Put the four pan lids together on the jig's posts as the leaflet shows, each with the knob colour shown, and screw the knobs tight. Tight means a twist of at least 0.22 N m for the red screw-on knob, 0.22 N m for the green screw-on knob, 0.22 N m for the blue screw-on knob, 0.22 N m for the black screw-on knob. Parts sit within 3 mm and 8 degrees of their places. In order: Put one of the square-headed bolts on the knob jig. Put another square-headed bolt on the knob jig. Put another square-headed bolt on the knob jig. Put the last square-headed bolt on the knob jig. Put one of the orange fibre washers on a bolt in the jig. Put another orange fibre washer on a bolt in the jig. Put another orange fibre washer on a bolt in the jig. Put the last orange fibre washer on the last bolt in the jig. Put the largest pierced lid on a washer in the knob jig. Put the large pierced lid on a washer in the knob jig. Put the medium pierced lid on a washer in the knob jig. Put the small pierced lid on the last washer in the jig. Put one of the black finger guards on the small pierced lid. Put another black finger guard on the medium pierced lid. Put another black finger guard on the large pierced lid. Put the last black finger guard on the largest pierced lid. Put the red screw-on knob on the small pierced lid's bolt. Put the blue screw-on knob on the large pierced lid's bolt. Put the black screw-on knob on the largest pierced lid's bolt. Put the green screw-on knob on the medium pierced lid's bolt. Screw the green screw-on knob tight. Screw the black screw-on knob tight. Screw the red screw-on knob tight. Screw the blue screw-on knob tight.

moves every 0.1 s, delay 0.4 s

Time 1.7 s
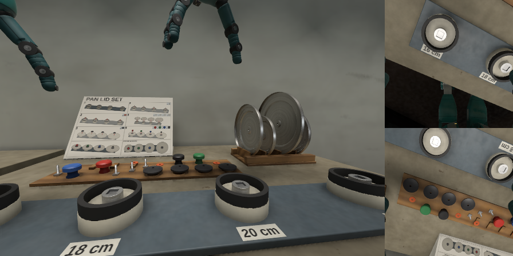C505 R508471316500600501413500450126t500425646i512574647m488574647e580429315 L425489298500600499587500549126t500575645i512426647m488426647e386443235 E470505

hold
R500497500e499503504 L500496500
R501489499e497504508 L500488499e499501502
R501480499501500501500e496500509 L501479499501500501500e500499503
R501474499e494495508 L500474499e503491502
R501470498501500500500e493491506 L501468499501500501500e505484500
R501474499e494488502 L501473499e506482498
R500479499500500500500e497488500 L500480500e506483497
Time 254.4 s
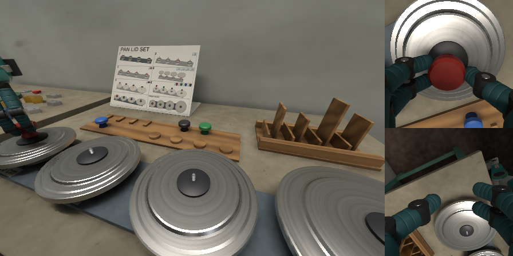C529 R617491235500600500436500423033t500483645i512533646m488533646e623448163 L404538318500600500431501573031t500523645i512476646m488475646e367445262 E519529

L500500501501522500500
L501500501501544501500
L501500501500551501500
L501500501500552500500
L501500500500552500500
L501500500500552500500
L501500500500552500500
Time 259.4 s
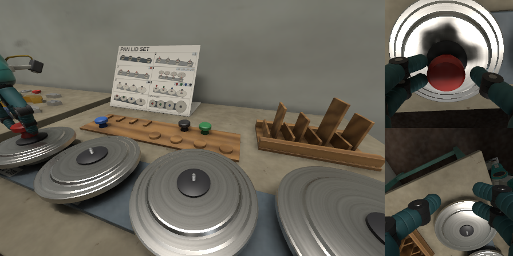C529 R617491235500600500436500423033t500483645i512533646m488533646e623448163 L404538318500600499593500463045t500532646i512470647m488469647e367446263 E519529

L511498525499495500500
L515501536500492500500
L519501543500491500500e511533535
Re500500500 L521504546500490500500
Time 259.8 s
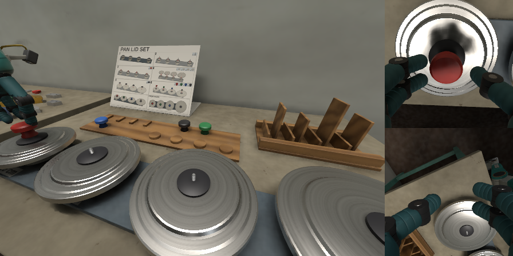C529 R617491235500600500436500423033t500483645i512533646m488533646e623448163 L405533319500600500595500468045t500532646i512470647m488469647e368444262 E519529

L521508546500490500500
L518514543501491500500
L517524537501492500500
L512520528501494500500
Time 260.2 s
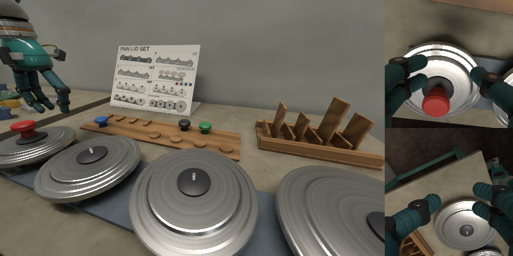C529 R617490235500600499436500423033t500483645i512533646m488533646e623448163 L413533336500600499598499479045t500532646i512470647m488469647e371455273 E519529

L507514518501496501500
L503507509
hold
hold
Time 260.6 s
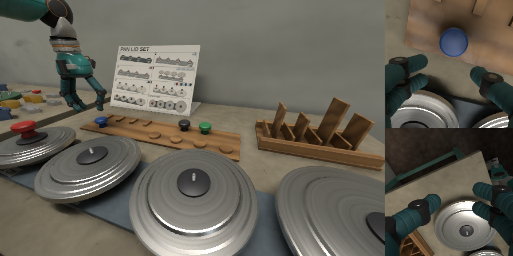C529 R617491235500600500436500423033t500483645i512533646m488533646e623448163 L421541353501600499600499493045t500532646i512470647m488469647e382470288 E519529

hold
L500503500
L500506500
L500514499
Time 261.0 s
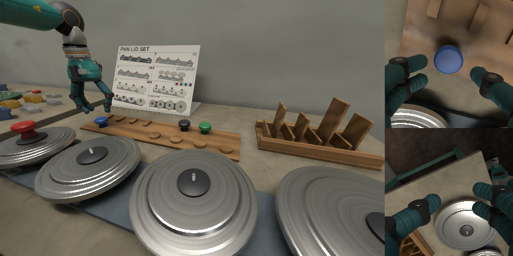C529 R617490235500600500436500423033t500483645i512533646m488533646e623448163 L422543357500600500600500495045t500532646i512470647m488469647e386474292 E519529

L500521499
L501520500
L501513500
L500507500
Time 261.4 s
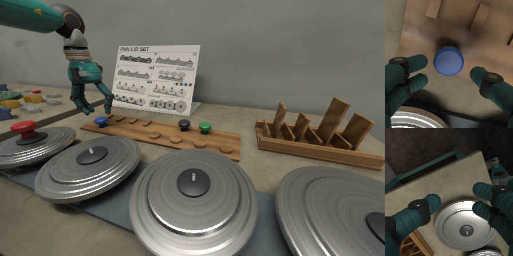C529 R617491235500600500436500423033t500483645i512533646m488533646e623448163 L422545357500600500600500495045t500532646i512470647m488469647e386474292 E519529

hold
L500500500
hold
Lt500496500i500504500m500504500
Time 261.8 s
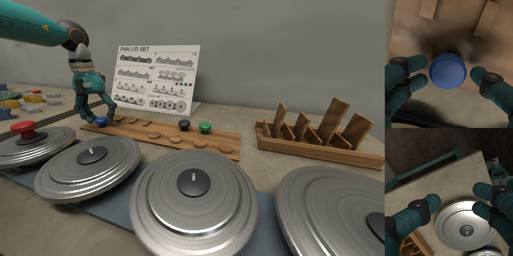C529 R617490235500600500436500423033t500483645i512533646m488533646e623448163 L422553356500600500600500495045t500532646i512470647m488469647e387478292 E519529

Lt500488500i500511500m500512500
Lt500494499i500505499m500505499
Lt500498500i500502500m500502500
Lt500493498i500505499m500505499
Lt500484495i500512497m500512497
Lt500476490i500518494m500519494
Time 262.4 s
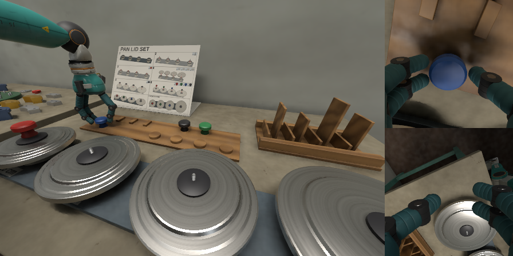C529 R617490235500600500436500423033t500483645i512533646m488533646e623448163 L422553356500600500600500495038t500528646i512473647m488473647e387478292 E519529

Lt500476490i500519494
Lm500519494
hold
hold
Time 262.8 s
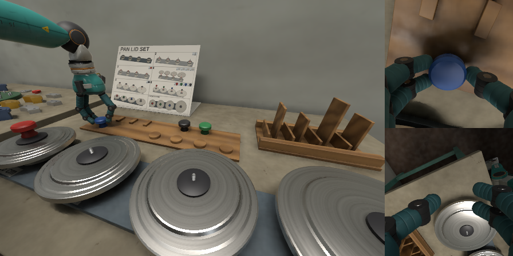C529 R617490235500600500436500423033t500483645i512533646m488533646e623448163 L422553356500600500600500495032t500525645i512475647m488476647e387478292 E519529

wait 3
L500499500
L500492500
L501483499
L505471495500498500500
L511462490500495500500
L521460482500493499500
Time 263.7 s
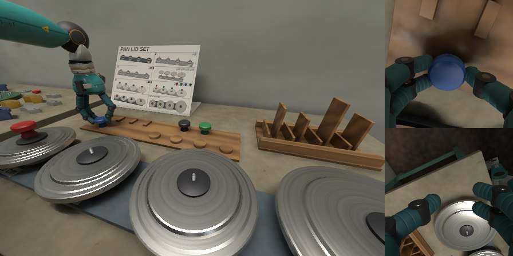C529 R617490235500600500436500423033t500483645i512533646m488533646e623448163 L422553356500600500600500495031t500524645i512476646m488476647e387478292 E519529

L528465475499490499500
L534473470499487500500
L538484468499486500500
L539492466500486500500
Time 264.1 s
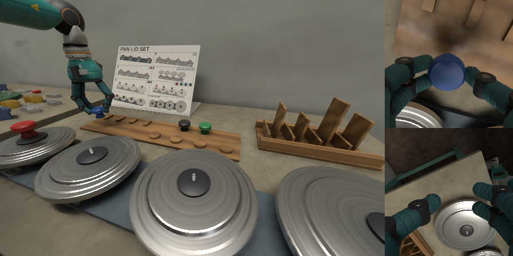C529 R617490235500600500436500423033t500483645i512533646m488533646e623448163 L425541354500600501600500499031t500524645i512476646m488476647e385472291 E519529

L540498465500486500500
L541500465499485499500
L541501466499485499500e514504511
L540501465499485500500
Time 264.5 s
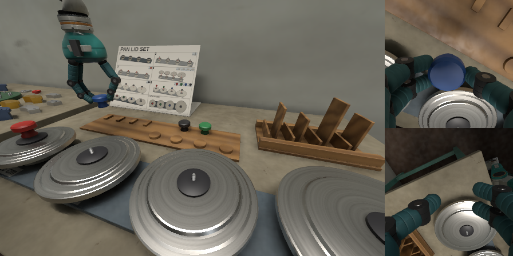C529 R617491235500600500436500423033t500483645i512533646m488533646e623448163 L439529342500600500599500517031t500524645i512476646m488476647e384467290 E519529

L540500465500485500500
L541501464499485499500
L541499465499485499500
L541500465500485500500
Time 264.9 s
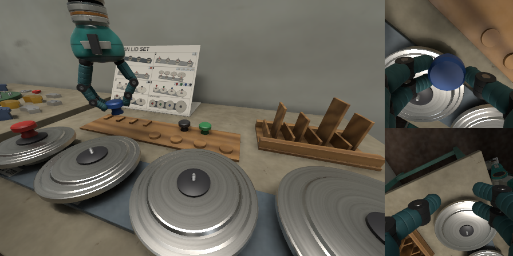C529 R617491235500600500436500423033t500483645i512533646m488533646e623448163 L456529326500600500593500538031t500524645i512476646m488476647e388469294 E519529

L540500466500486500500
L540501465499485499500
L540502465499485499500
L539507466500486500500
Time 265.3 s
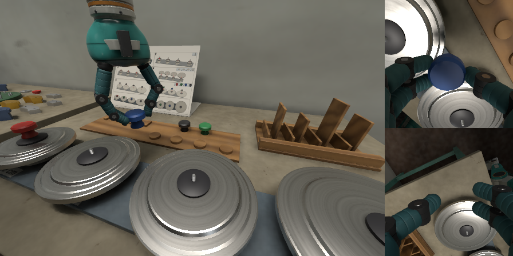C529 R617491235500600500436500423033t500483645i512533646m488533646e623448163 L474529310500600500582500557031t500524645i512476646m488476647e400474301 E519529

L536513469500487500500
L527514477499490500500
L517511485499494499500
L507505493500497499500
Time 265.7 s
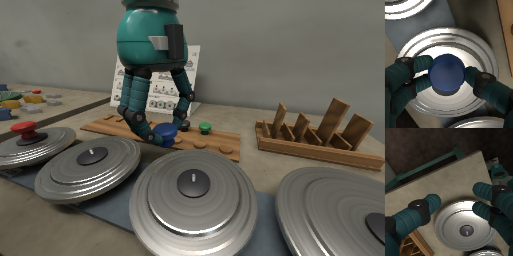C529 R617491235500600500436500423033t500483645i512533646m488533646e623448163 L491529294500600500567500574031t500524645i512476646m488476647e418479307 E519529

hold
L500500500
Lt500478492i500519493m500519493
hold
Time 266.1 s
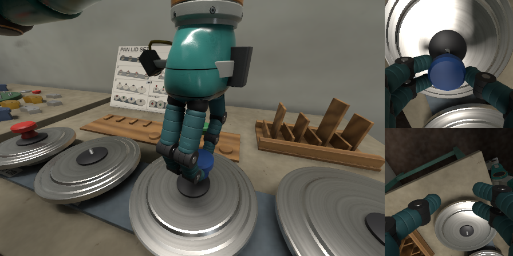C529 R617491235500600500436500423033t500483645i512533646m488533646e623448163 L503534284500600500556500583031t500524645i512476646m488476647e433485309 E519529

L498501502
L496502503
L495502503
L496502503
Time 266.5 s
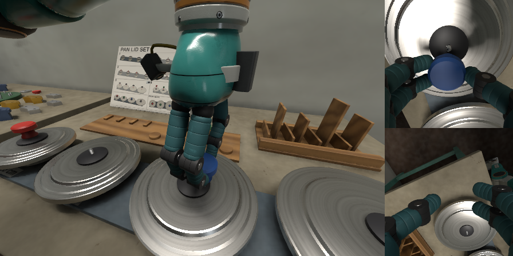C529 R617491235500600500436500423033t500483645i512533646m488533646e623448163 L504535283500600500555500584030t500524645i512476646m488476646e434485309 E519529

L496502503
L495502503e495496501
L497503502
L499504501
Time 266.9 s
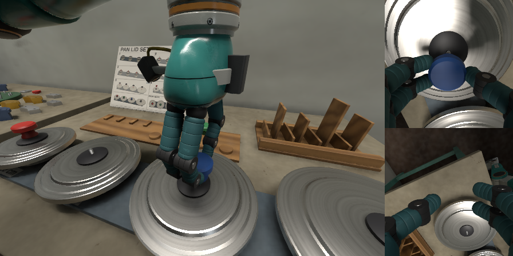C529 R617491235500600500436500423033t500483645i512533646m488533646e623448163 L502535284501600500555500584030t500524645i512476646m488477646e432485309 E519529

L500505501
L500506500
L500505500
L500500500
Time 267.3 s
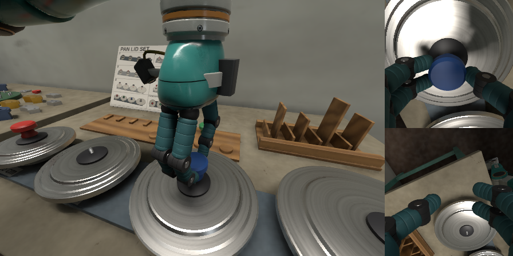C529 R617490235500600500436500423033t500483645i512533646m488533646e623448163 L501536285500600500555500584030t500524645i512476646m488477646e430484309 E519529

hold
hold
hold
hold
hold
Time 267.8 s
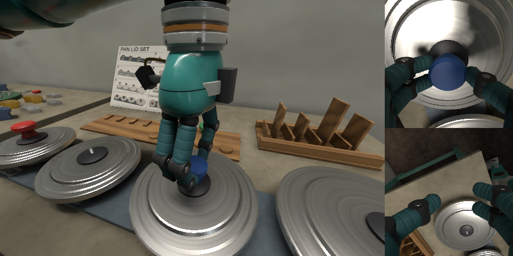C529 R617491235500600500436500423033t500483645i512533646m488533646e623448163 L501538285500600500555500584030t500524645i512477646m488477646e429485309 E519529

L501500500500521500500
L501500499501543500500
L500500499501551500500
L500500499500552500500
L500500500500551500500
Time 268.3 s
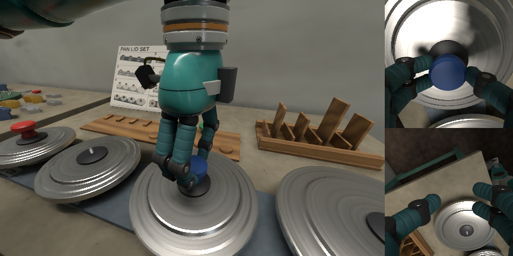C529 R617490235500600500436500423033t500483645i512533646m488533646e623448163 L501538285500600500558500581030t500524645i512477646m488477646e429485309 E519529

L500500499500552500500
L500500499500552500500
L500500499500551500500
L500500499500551500500
